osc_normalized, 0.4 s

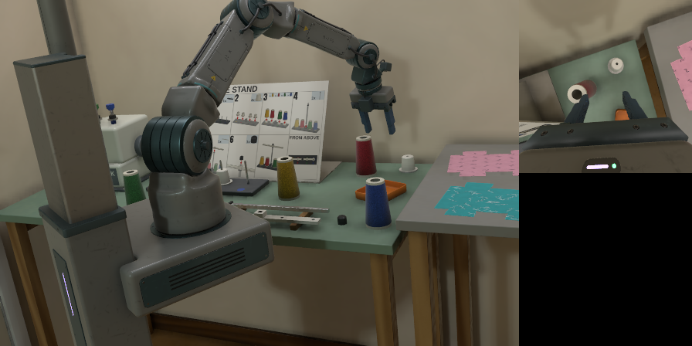R 729 153 142, 26 7 -96, 29 -96 0, 62. Base. Camera -426 -1098 595, 49 82 -30, 83 -55 -13

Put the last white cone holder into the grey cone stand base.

[0.374, -0.076, -0.354, 0.000, 0.001, 0.066, -0.13, 0.000, 0.000, 0.000]
